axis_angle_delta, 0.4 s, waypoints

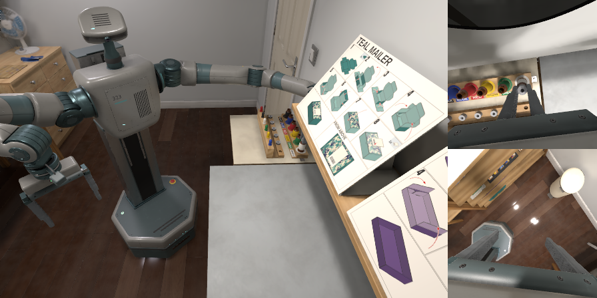R 436 -372 235, 0 0 -100, 0 -100 0, 128. L 656 588 100, 0 0 -100, 75 -66 0, 24. Base. Camera 1061 -334 856, -55 51 -66, 68 73 0

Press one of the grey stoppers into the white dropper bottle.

right position: 0.0 0.0 0.0
left position: 0.1 0.0 -1.3; rotation: 1.00 -0.04 -0.07 0.1; gripper: 0.0
base: 0.0 0.0 0.0
